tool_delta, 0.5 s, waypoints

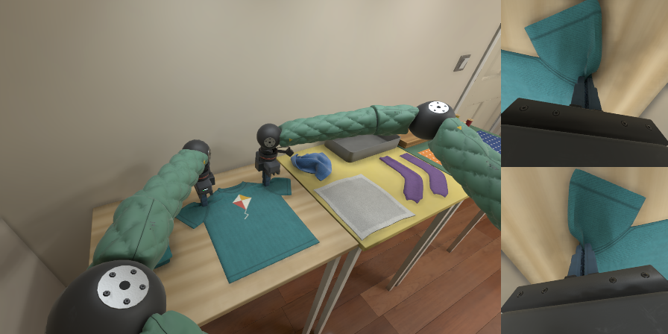R 66 609 716, -1 100 0, 43 0 -90, 3. L -163 609 605, 0 100 0, -43 0 90, 4. Base. Camera 1464, 0 60 80, 100 -1 0

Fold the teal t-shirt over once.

R500504495500500500498 L500496494500500500498 B500500500
